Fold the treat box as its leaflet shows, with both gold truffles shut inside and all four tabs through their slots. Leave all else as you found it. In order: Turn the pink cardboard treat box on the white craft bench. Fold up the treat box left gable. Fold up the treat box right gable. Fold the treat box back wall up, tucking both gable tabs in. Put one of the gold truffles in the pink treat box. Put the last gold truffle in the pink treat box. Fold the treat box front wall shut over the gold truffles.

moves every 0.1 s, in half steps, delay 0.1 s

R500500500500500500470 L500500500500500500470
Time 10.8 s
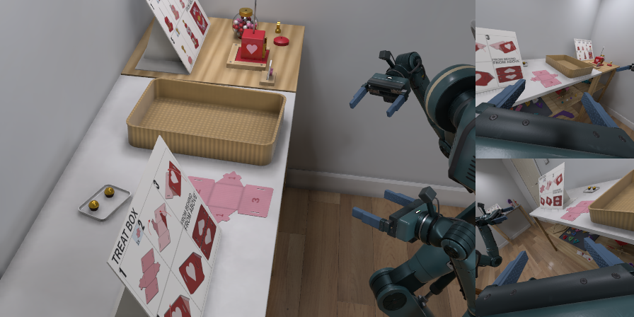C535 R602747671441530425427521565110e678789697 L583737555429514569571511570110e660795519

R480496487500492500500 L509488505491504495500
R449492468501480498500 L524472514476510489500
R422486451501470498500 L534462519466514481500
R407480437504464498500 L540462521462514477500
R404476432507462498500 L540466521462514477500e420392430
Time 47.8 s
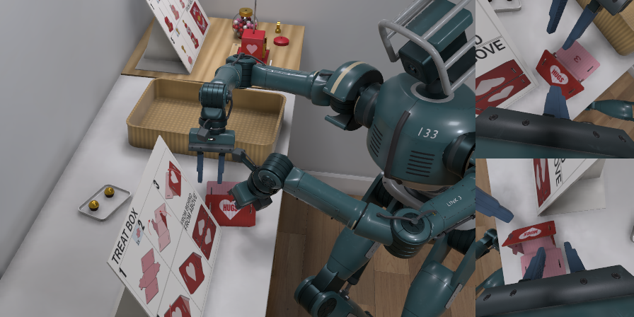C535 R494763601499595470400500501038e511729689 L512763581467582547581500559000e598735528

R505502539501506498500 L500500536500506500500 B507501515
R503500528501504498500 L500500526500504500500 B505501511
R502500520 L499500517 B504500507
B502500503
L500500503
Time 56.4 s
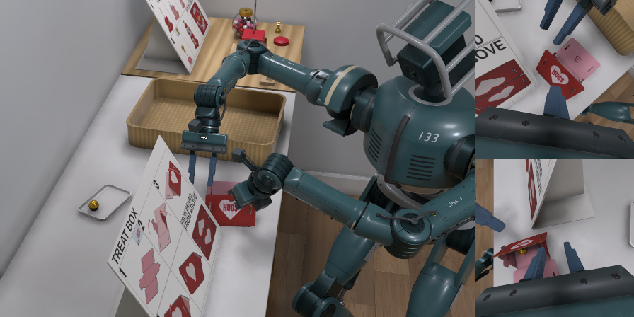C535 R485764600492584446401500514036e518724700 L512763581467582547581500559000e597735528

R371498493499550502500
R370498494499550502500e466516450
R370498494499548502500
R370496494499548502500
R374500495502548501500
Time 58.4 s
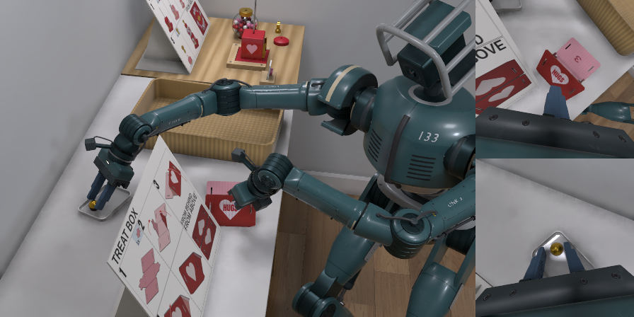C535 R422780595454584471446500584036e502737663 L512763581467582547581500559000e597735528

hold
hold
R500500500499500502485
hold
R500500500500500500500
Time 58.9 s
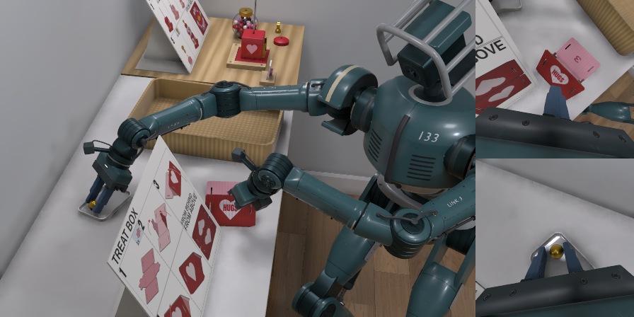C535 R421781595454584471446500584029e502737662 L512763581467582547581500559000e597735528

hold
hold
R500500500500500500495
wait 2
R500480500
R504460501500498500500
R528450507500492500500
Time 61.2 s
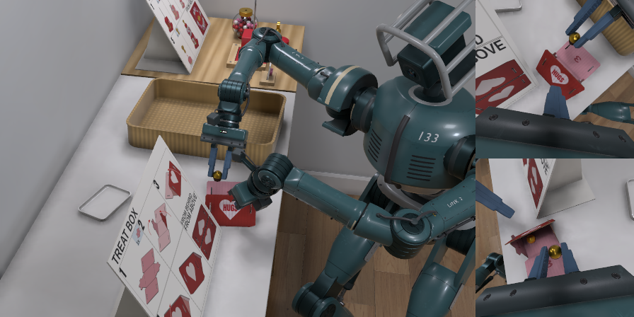C535 R500765609488584447402499522025e528719710 L512763581467582547581499559000e597735528

R521522473
R507522475
R500512484
hold
R500500500
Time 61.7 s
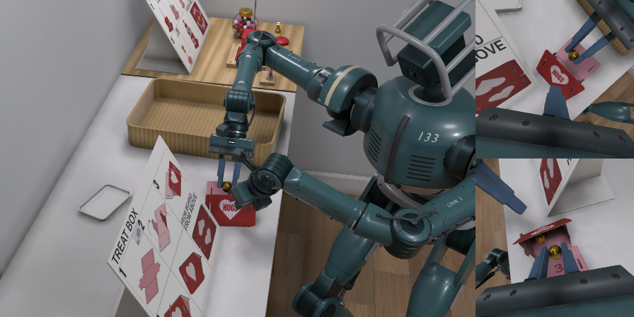C535 R504769604491584447401500517025e525720707 L512763581467582547581500559000e597735528

hold
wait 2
R497524485
R495546471
R496550466
R495538473499500502500
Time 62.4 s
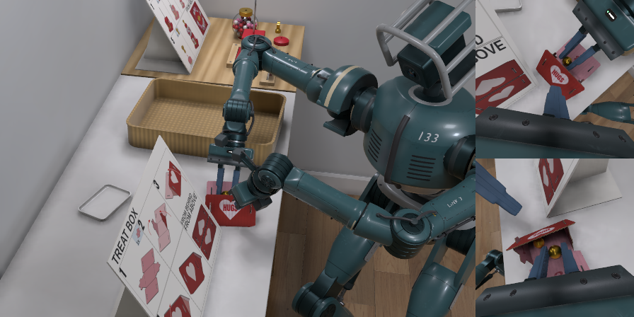C535 R504775600491584447401500517025e522722704 L511763581467582547581500559000e597735528

R496530482
R497522490
R499512494
R500504500500500500510
R500500500500500500505
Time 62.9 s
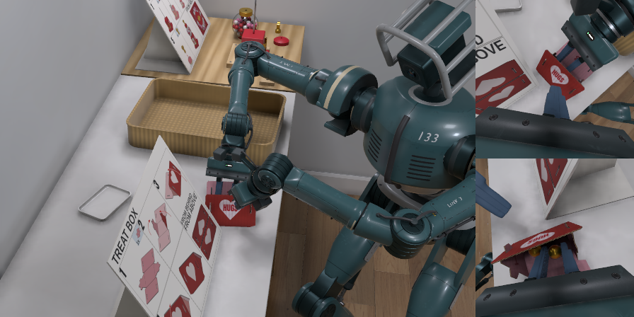C535 R503781596491584446401500517026e518725700 L512763581467582547581500559000e597735528

R500500500
hold
hold
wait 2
R501486508
R502470520
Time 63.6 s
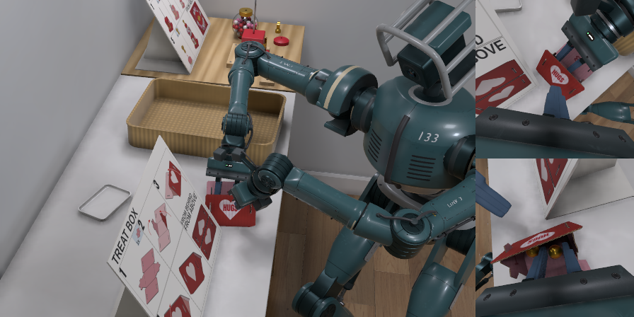C535 R503781596491584446401500517030e518725700 L512763581467582547581500559000e597735528

R505454529
R508444542500500500470
R513448564503500500500
R517462582504500498500e578464559
R521488593507502498500e591466559
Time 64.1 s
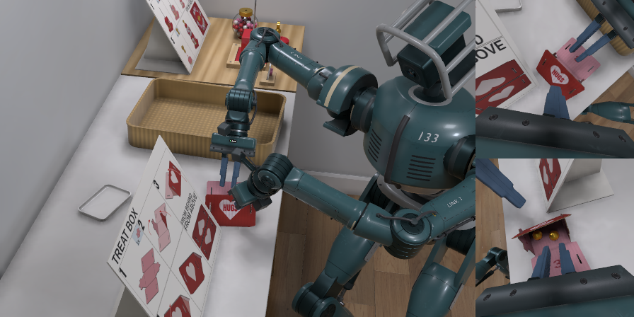C535 R506769609490584447401499517014e528718709 L512763581467582547581499559000e597735528

R523508594507502498500e596468550
R519518579507502498500
R513518558
R508524535504500498500
R504526518
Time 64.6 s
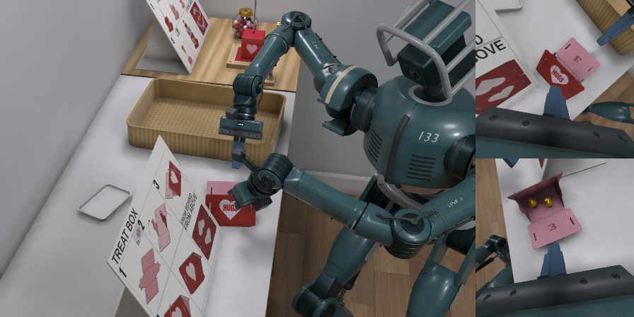C535 R510771629491587451402500519000e550711721 L512763581467582547581499559000e597735528

R502518507
hold
R500500500
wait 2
R499518492 L495518519500498500500
R498534486 L492536537500496500500
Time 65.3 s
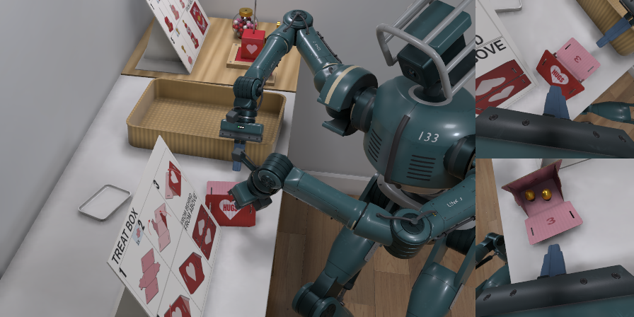C535 R511774631491587452402500518000e551710721 L512763581467582547581500559000e597735528

R498536486 L492538537498496499500
R499528489 L495528526497496500500
R500516487 L498514516
R500506484
R500496487499498502500
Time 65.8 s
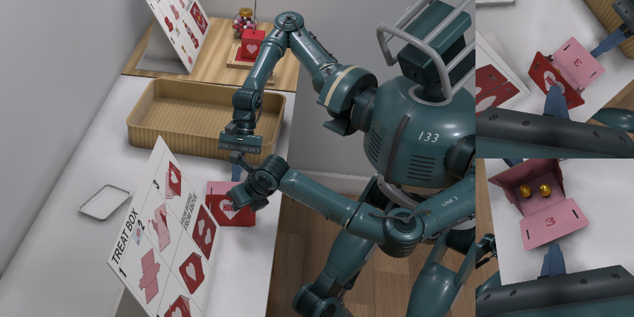C535 R510781627491587452402500518000e545711719 L510771588465582545579500561000e595738532

R502490491496498502500
R501480488492496501500
R499472482489492501500
R499470476489492501500
R499472472489492501500
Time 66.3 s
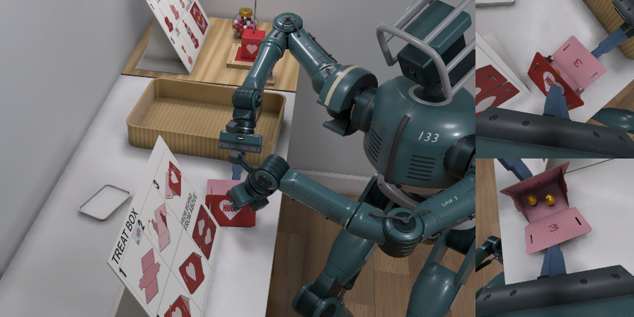C535 R510778623492585447401500515000e544711719 L510771588465582545579500561000e595738532

R501474470489490501500
R499476469487490500500
R499480469487492500500
R499482469489494501500
R500486467494496501500
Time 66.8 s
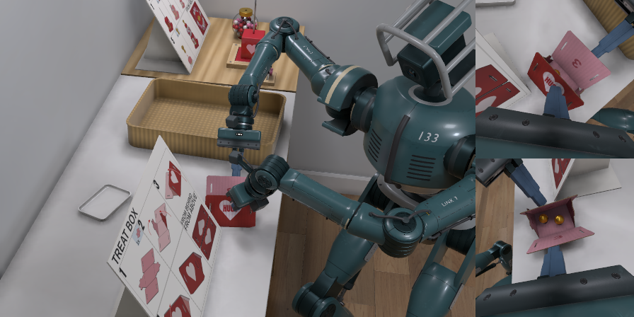C535 R510771615496578438400500507000e541714718 L510771588465582545579500561000e595738531

R500490467 L500502500
R499496466
R499500466
R500504467
R501506473
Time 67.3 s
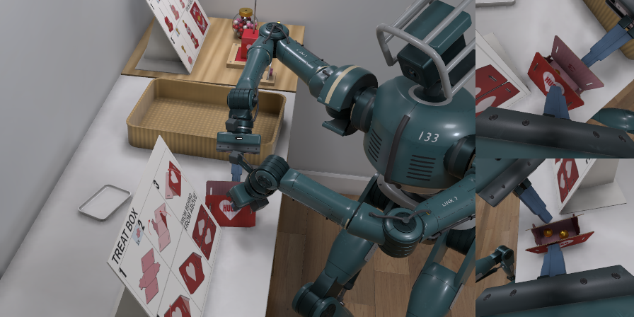C535 R510769606497577436400500505000e533717713 L510771588465582545579500561000e595738531

R500508477499500502500
R500508484
R501504493 L500500500
hold
hold
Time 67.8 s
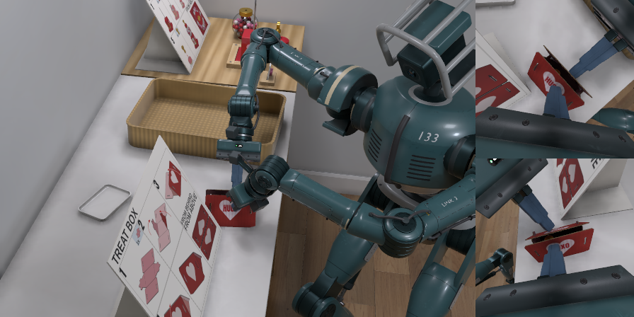C535 R510770601497576436400500505000e528719710 L510771588465582545579500561000e595738531

hold
R500502497
R499504494
R499504492
R499504492
R501504493
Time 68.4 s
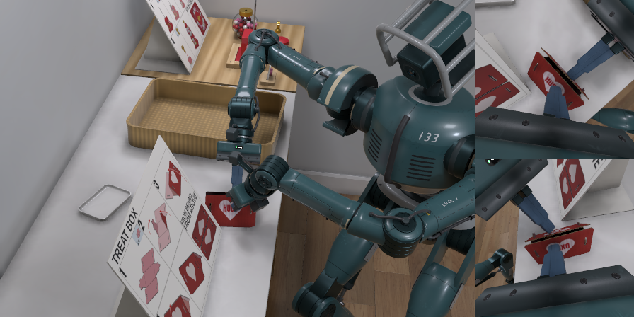C535 R510771600497577436400500505000e527720709 L510771588465582545579500561000e595738531

R499504494
R501504496
R500502497
hold
hold
R501482518500500500540 L507478485500500500540
